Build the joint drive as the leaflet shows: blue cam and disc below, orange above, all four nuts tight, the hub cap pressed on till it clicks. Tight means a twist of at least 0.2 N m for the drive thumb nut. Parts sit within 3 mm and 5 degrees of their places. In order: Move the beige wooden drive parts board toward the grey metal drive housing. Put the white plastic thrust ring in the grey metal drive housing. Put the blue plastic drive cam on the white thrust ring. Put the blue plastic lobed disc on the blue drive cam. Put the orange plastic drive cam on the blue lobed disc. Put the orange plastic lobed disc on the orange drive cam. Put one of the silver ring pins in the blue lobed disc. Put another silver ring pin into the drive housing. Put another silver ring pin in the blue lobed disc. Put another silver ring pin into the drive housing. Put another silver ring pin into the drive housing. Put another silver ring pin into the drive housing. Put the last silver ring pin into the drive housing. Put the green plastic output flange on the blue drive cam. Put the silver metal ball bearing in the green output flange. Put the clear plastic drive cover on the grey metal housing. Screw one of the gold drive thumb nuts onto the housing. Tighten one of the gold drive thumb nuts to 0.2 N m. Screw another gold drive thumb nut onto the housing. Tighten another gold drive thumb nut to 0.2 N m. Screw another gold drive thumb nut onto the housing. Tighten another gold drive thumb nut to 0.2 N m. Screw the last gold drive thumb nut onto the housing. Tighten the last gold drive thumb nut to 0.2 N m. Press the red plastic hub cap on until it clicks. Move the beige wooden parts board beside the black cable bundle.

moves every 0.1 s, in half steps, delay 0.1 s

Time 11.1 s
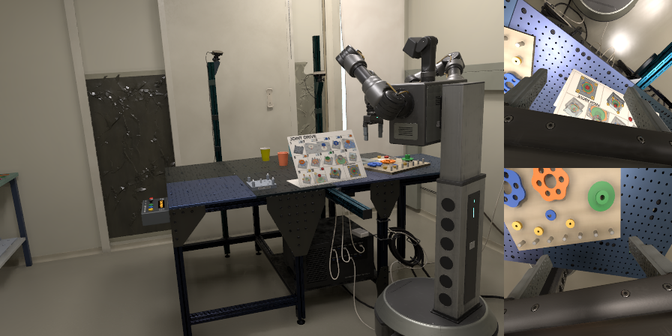C512 R737593866500600500581500559110e786496840 L659589794500600500419500441110e620483760

hold
R500494500 L500494500
R500482500e500482500 L500482500e500482500
R499468498e498468501 L500468500e500468500
R499466498e498464501 L499466498e500464503
R500478497e501478502 L499480498e500478503
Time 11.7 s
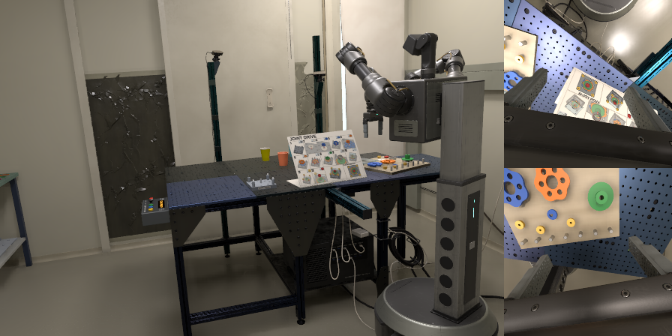C512 R737588866500600500581500559110e786492840 L659585794500600500419500441110e620479760

L500492500
hold
hold
hold
hold
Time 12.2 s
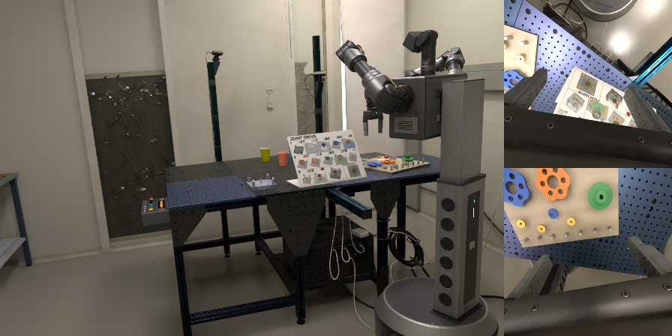C512 R737586866500600500581500559110e787490840 L659583794500600500419500441110e620476760

hold
B501500494
B503500483
B505500470
R504502502 B507500458
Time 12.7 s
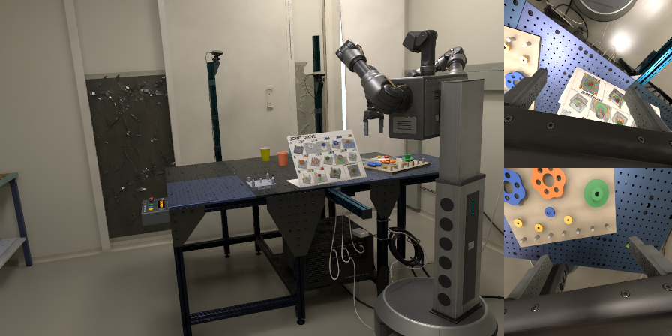C512 R742586865500600500583500556110e789490839 L661583796500600500417500444110e620476762

R506502501 B508500449
L503500500 B510499440
B511499433
B512499429
L502500499 B512499424
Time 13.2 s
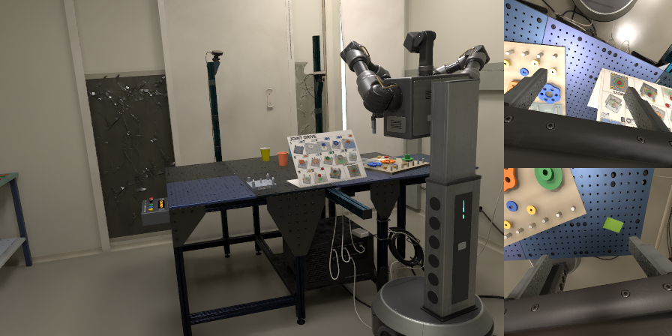C512 R773586859500600500593500537110e811490824 L679583809500600500407500463110e630476783

R502500499 B513499423
B513499424
B512499428
B511499431
B510499440
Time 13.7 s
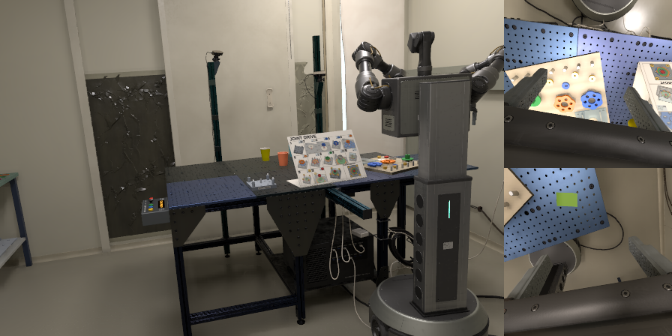C512 R809587840500600500600500509110e836490795 L705583819500600500400500491110e651476808

B508499448
R497498500 B507499457
B505500468
R497498502 L496500501 B503500480
hold
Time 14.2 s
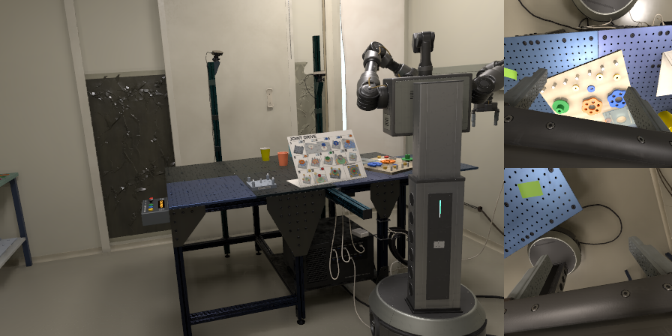C512 R827587825500600500600500492110e847490774 L721583821500600500400500508110e668476820

R494498502
hold
hold
hold
hold
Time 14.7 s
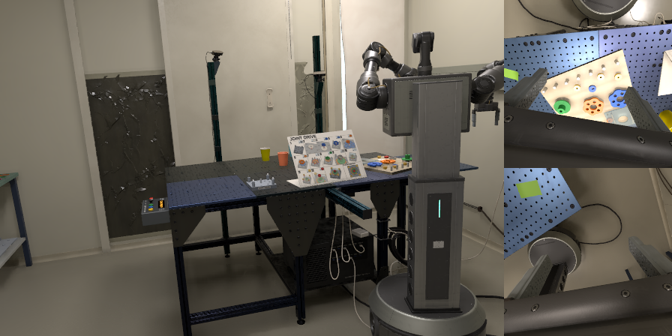C512 R827586824500600500600500491110e847490772 L721583821500600500400500509110e669476821

hold
R502498499501502502500
R505498497501504502500
R511500495502508503500e509502481
R517502493505512507500e513504474
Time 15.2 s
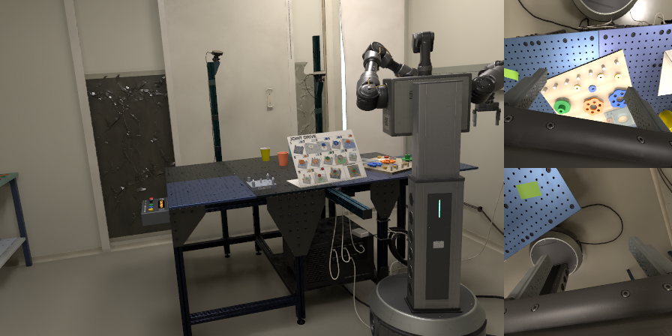C512 R828586824499600501599501489110e848490771 L721583821500600500400500509110e669476821

R522502489506516508500e519508462
R522504487507518510500e523514457
R523506484506520513500e526520450
R524510483508522514500e527526444
R524516483509524516500e527532442
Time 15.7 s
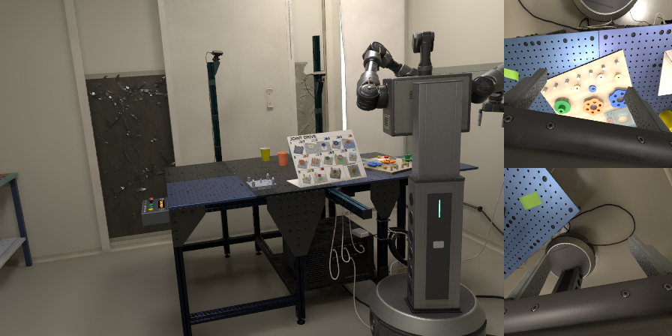C512 R834587821491599507596511474110e853493761 L721583821500600500400500509110e669476821

R523522481508526519500e529542440
R519526482508526521500e529550440
R513534484507526524500e527562442
R504542488509526526500e523572447
R491550491507524527500e521582453
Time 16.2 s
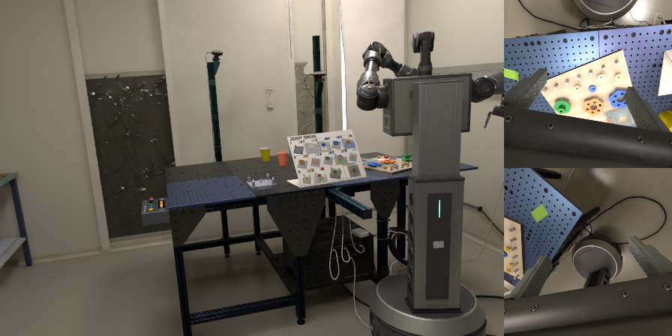C512 R839595816475595519583532454110e860505746 L721583821500600500400500509110e669476821

R476554497505520528500e518590463
R460560506505518531500e511598477
R446562517504514534500e510604490
R428562526504508534500e501612504
R409558538504504534500e493610522
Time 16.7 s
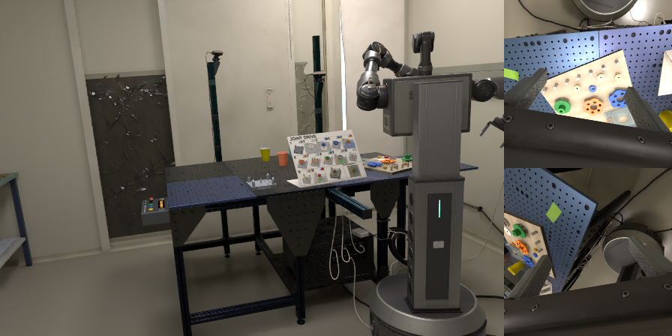C512 R829610818453583529562555444110e864529737 L721583821500600500400500509110e669476821

R392552545503500532500e487602544
R380544548499494530500e478596559
R366536553500488527500e470592575
R358524556502484523500e464576587
R353514555502480520500e457560599
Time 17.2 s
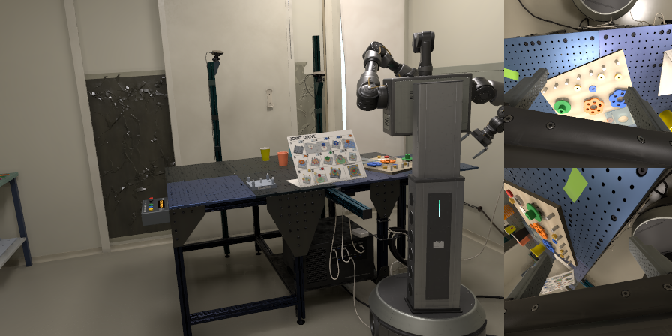C512 R799622831431567527548571448110e860557750 L721583821500600500400500509110e669476821

R352504551502476516500e451546608
R351494546503474510500e446530614
R357490537502472503500e441512618
R367490530505468497500e435494620
R385494525506466488500e430480619
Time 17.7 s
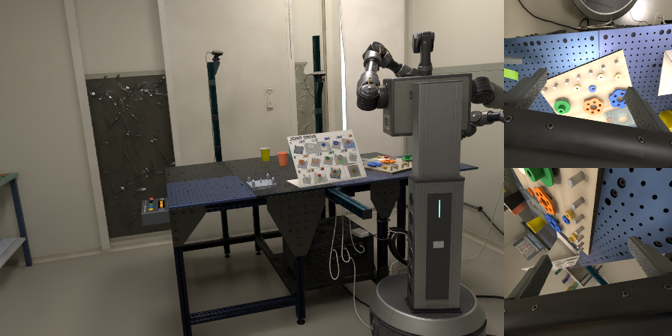C512 R760622843420559510551576461110e847567779 L721583821500600500400500509110e669476821

R406498520508466480500e430466609
R431504517510466473500e430454601
R456508517513466466500e428444593
R479510519514466461500e429436583
R499508523514468458500e428432575
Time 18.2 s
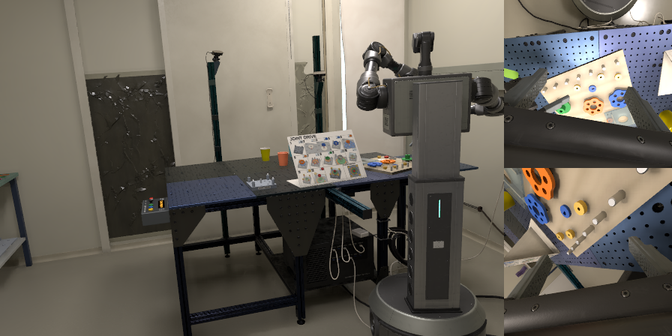C512 R741623849435576492576564487110e829558807 L721583821500600500400500509110e669476821

R515504528516470454500e432434560
R528496532516472454500e434434552
R537488535516476457500e441432542
R540482535515478460500e445436534
R539478534513480464500e450442526
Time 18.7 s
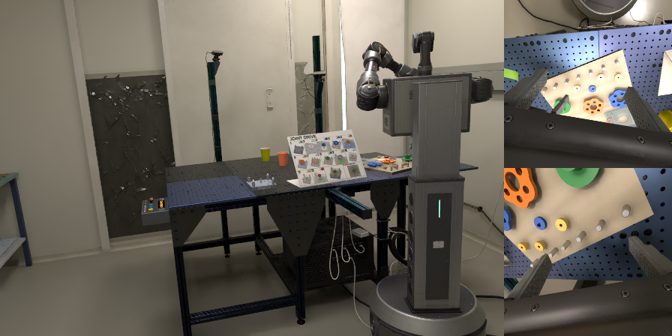C512 R747623857471595492594530515110e812541822 L721583821500600500400500509110e669476821

R535476532511484467500e455452522
R532476528510488473500e466458514
R526478523509490479500
R519482516506494484500
R511488509503496490500
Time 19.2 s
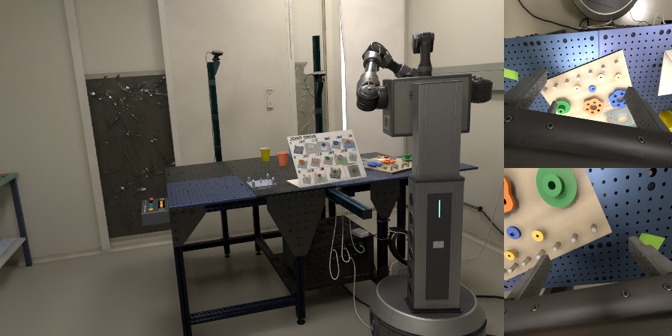C512 R756617864496600499596504529110e802528827 L721583821500600500400500509110e669476821

R506496505501498494500
hold
R500500500
hold
hold
R499516498502500499460e501500502 L490516503500496500460
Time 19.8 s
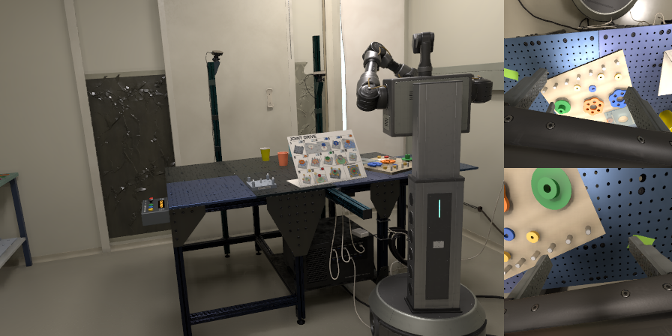C512 R757616865500600500595500530110e800527828 L721583821500600500400500509110e669476821

R499536498502500499460e495504503 L476536505500490500460
R500556500500500500460e491522504 L456564511500482500460
R500566500500500500460e492536503 L443586516500476500460e489528525
R500556500500500500460 L434598517500472500460e471568550
R499534498501500502460 L433600516500470500460e458590559
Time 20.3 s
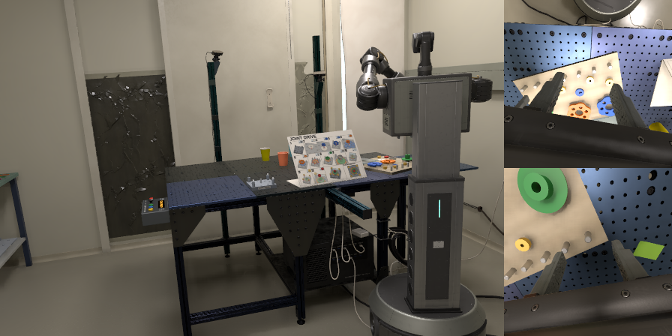C512 R757628865501600500595499530059e798531829 L711598824500600500400500494059e667482826

R500514500501500502469 L433604516500470500469
L436602516500474500500e453604548
R500500500 L454592511500480500500e446614545
L470580506502488499500e459602532
L485558503503494500500e486566515
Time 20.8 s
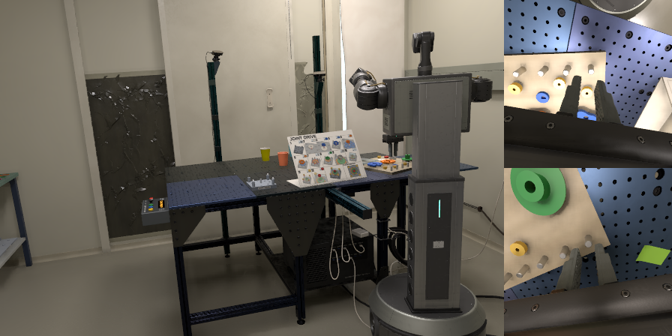C512 R757631865500600501595500530021e798534829 L696624828500600499404500472021e655509840

L496536501
L502516499
hold
hold
hold
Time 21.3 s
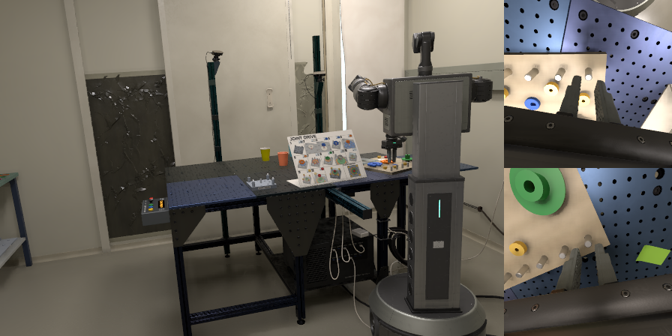C512 R757631865500600501595500530021e798534829 L695631828500600500405500470021e653518842

R500514500499500498500 L498514501e491524504
R502530499 L500530500e487548506
R500546500 L500544500e487558506
R498548501 L498548501e500546503
R499540498 L500540500
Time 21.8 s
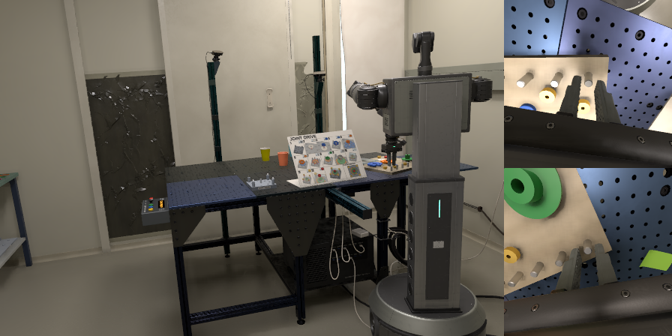C512 R757638865500600500595500530021e796537829 L695637828500600500404500470021e652526843

R502524499 L500526500500500500500
R502512499
L499502498
hold
hold
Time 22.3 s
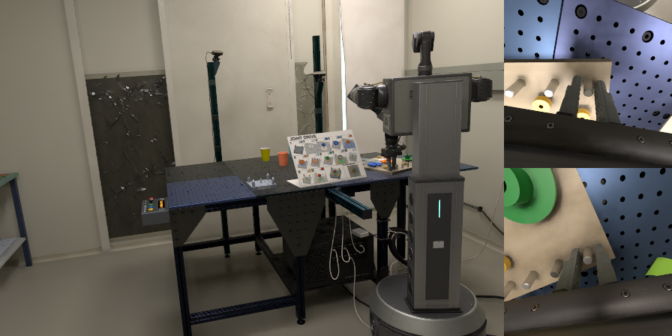C512 R757642865500600500595500530021e795542829 L695642828500600500404500470021e652531843

hold
R500498500500500500479 L502500499500500500479
hold
hold
hold
hold
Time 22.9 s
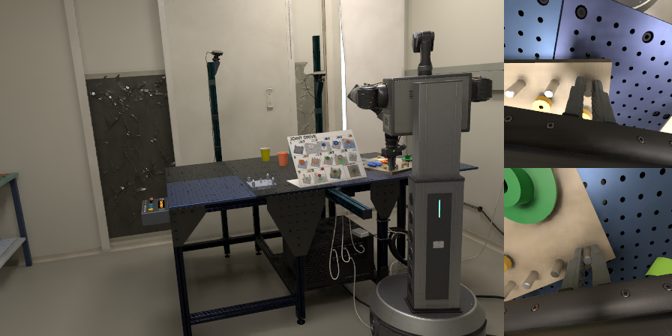C512 R757642865500600500595500530011e795542829 L695642828500600500405500470011e652531843

hold
R502500499
R508500497 L506500501
R515500497 L511500502
R524500493 L520500503
R539500489 L531500505
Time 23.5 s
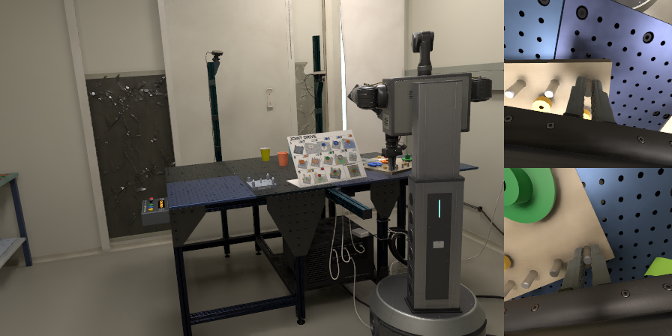C512 R758642865500600501595500530011e796542829 L696642828499600499405499470011e653531843

R550500484 L539500507
R559500483 L546500509
R561500482 L549500510
R557500484 L545500512
R554500483 L544500510
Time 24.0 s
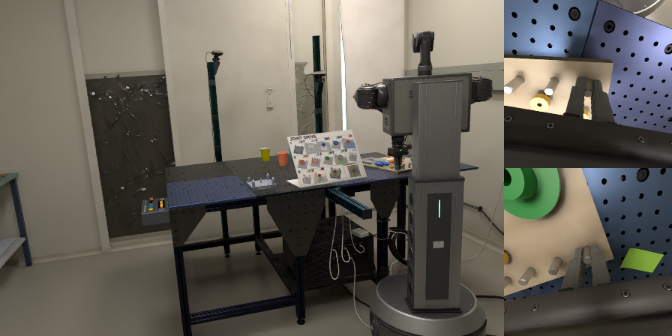C512 R771642861500600501595500530011e806541825 L706642829499600499404499470011e661532842

R548500485e532490487 L539500509
R544500486 L536500509
R548502488 L541500510
R552504490 L544500510
R553506492497504492500 L547500511
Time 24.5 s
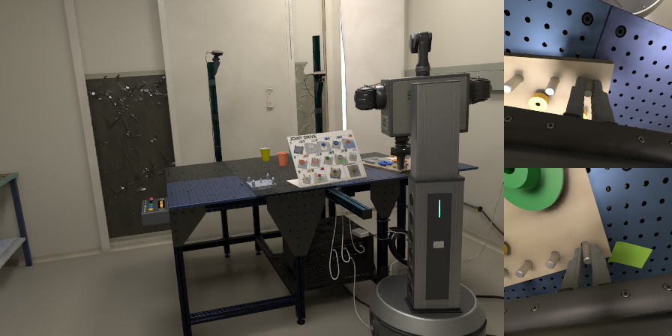C512 R775641859497600501595503532011e814540822 L709642830496600498405496470011e667533840

R553506495
hold
hold
hold
hold
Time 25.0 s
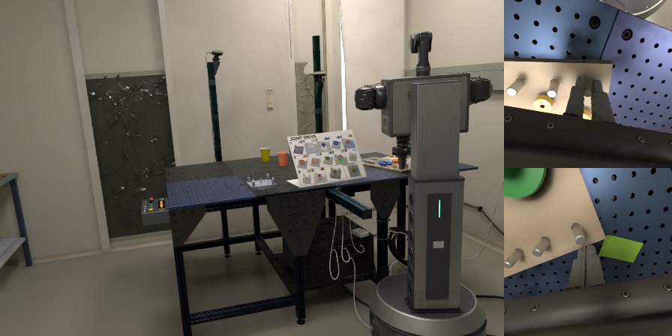C512 R781641858498600499595502530000e816539820 L713642831499600500405499470011e669533839

R500502503 L503500500
R484494502 L490500500
L488500501
R497500502
hold
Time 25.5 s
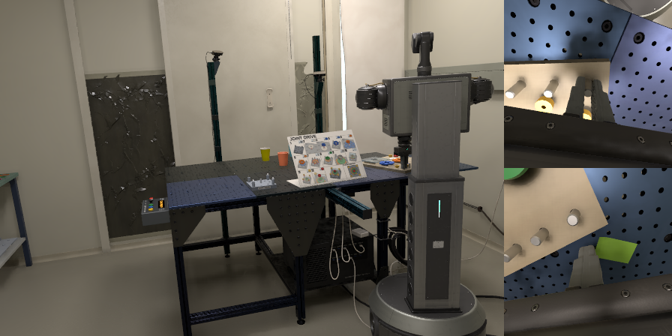C512 R781642858500600499596500529000e815539821 L715642832501600500404501470011e668533840

R502502499500500500521 L497500500500500503515
R500498497 L497500500500500500510
R500498497 L499500498
hold
R502498499 L503498500
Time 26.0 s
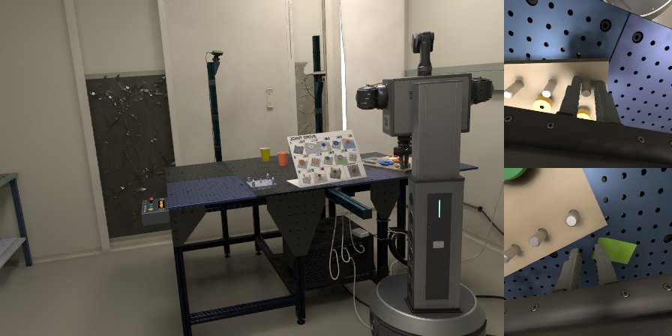C512 R781642858501600500596500530021e815539821 L714642831500600500405500470021e668533840

R502486499 L501484502
R497468500500498500500 L500462500
R483448500500490500500 L497432500
R464434498500480500500 L495406503500496500500
R433452496500464500500e462460519 L477404523500470500500
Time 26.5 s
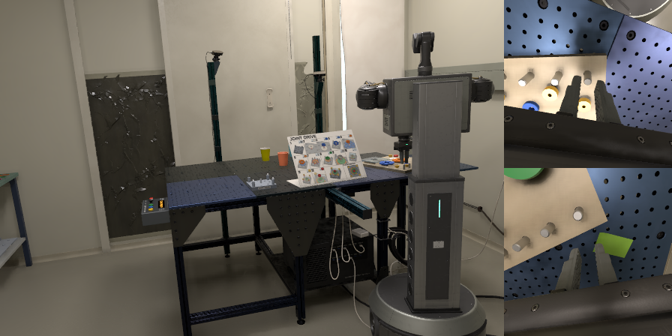C512 R780634858500600500594500534021e816536821 L715632832500600500405500470021e667527840

R408480494500448500500 L455422547498440501500
R407498497500446500500 L434452569498416501500
R421502499500456500500 L424476583500402500500e419490511
R446502499500470500500 L423490582500398500500
R466500497500480500500 L426492582500396500500
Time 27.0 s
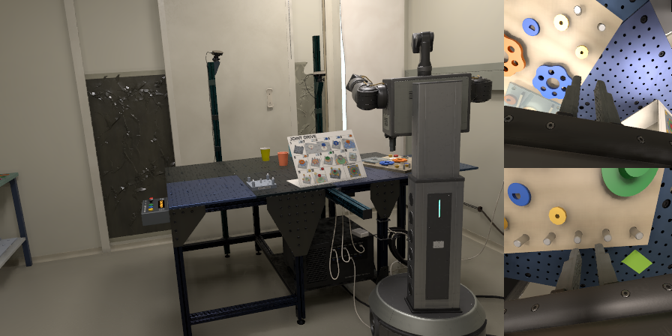C512 R759630858500600500573500568021e803530827 L701617847500600500443500418021e650516842

R485500496500490500500 L426492579500398500500
L424490583503398500500
L419490582506398501500
L416492579507398500500
L410494574509398499500
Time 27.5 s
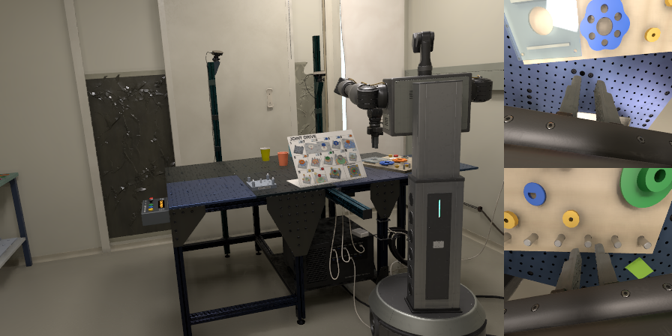C512 R756630857500600500568500573021e799530828 L681615869500600502533502405021e632519843

L401494568512400499500
L392496555510406497500
L386498544512414496500
L383502532512422496500e419506476
L382502520511430495500
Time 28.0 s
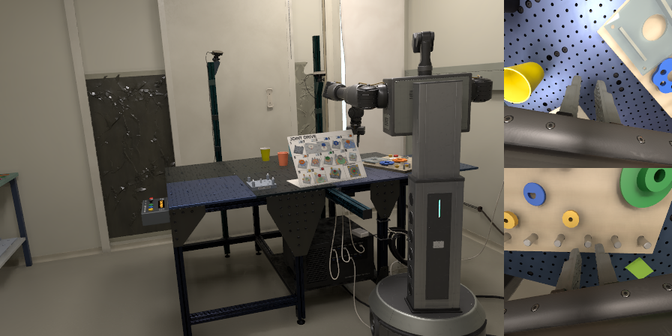C512 R756630857500600500569500573021e799530828 L653614885498599510593506463021e614523841

L382502510513438494500
L385504503513444494500
L400504500512454496500
L418504499510464497500
L441502500510474497500
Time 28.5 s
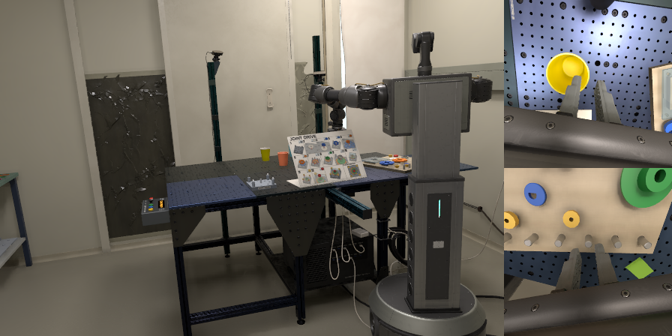C512 R756630857500600500569500573021e799530828 L624615887495598519599502514021e592526831

L461502501509482499500
L483500500506492501500
L496500501503498500500
L500500500
hold
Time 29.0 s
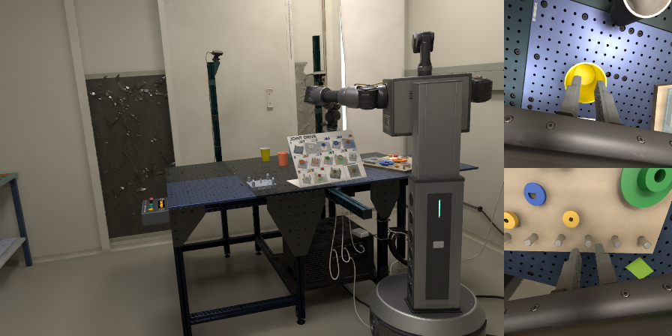C512 R756630857500600500569500573021e799530828 L617615887494597524597500525021e585527827

hold
R500516500
R502532499
R502548499498498501500
R500552500
R500544500500500500500
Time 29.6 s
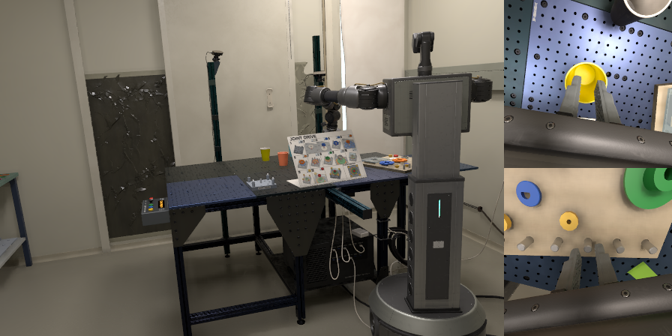C512 R756636857500600500568500573021e799535828 L617615887494597524597500525021e585527827

R500526500
hold
hold
R500500500
hold
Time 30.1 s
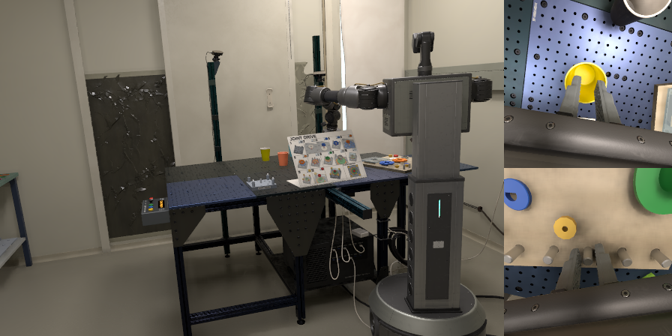C512 R756643857500600500568500573021e797539828 L617615887494597524597500525021e585527827

hold
R502500499500500500479
hold
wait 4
R501500502
R505500507
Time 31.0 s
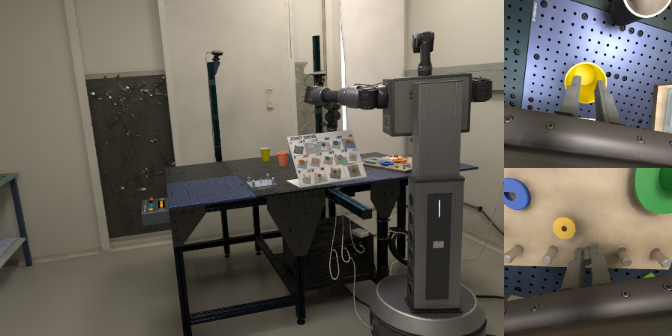C512 R756643857500600500568500573011e798539828 L617615887494597524597500525021e585527827

R511500512
R521500522
R529500531
R537500538e500492500
R540500543
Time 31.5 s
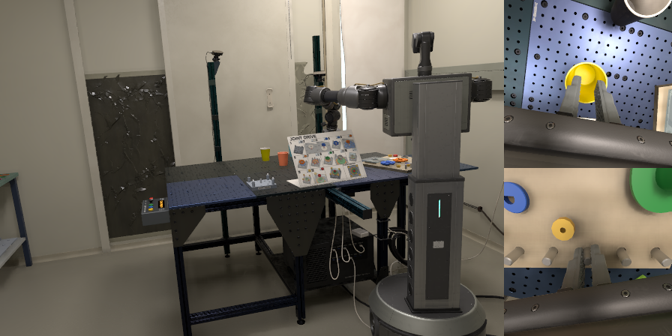C512 R759643861500600499568501573011e798540828 L617615887494597524597500525021e585527827

R541500544
R541500544
R542500546
R542500546
R541500544
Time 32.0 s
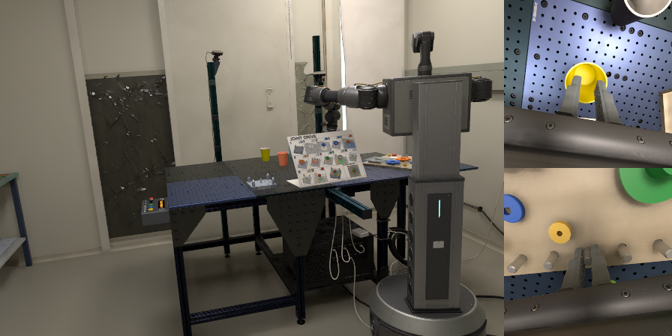C512 R769643871500600499568501573011e797539829 L617615887494597524597500525021e585527827

R541500544
R542500546
R542500546
R543500543
R539500541
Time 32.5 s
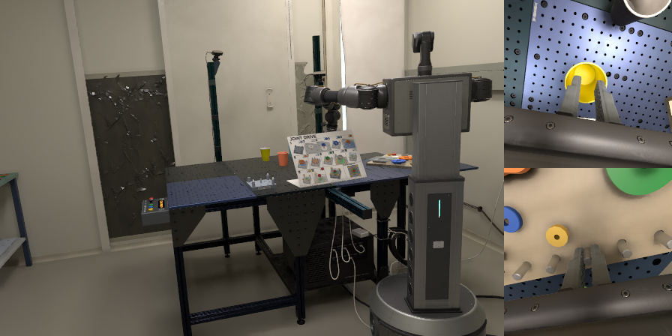C512 R779643882499600499568501573011e791542830 L617615887494597524597500525021e585527827

R534500535
R524500527
R519500521
R515500514
hold
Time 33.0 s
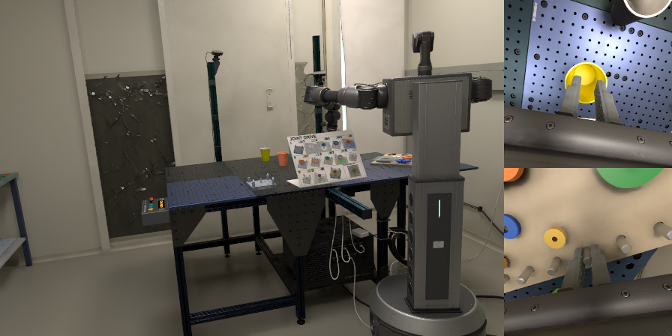C512 R785643889499600499568501573011e782548831 L617615887494597524597500525021e585527827

hold
hold
R502500499500500500500
hold
hold
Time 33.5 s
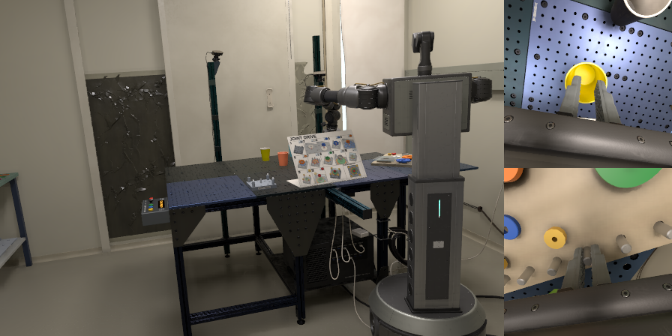C512 R786643890499600499568501573011e781549831 L617615887494597524597500525021e585527827

hold
R500500500
hold
hold
hold
R500500500500500500514 L500498500500500500540
